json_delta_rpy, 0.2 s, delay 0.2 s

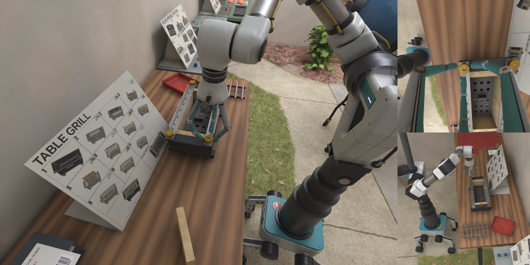R 470 148 1012, 0 0 -100, 89 -45 0, 37, tips 0 -24 199, 22 13 199, -22 12 199. Base. Camera 362 583 1462, 22 -68 -70, -94 -34 3

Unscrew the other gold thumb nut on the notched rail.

{"arm": {"position": {"x": 0.2, "y": 0.0, "z": -6.0}, "rotation": {"roll": -0.1, "pitch": -0.1, "yaw": -21.2}}}
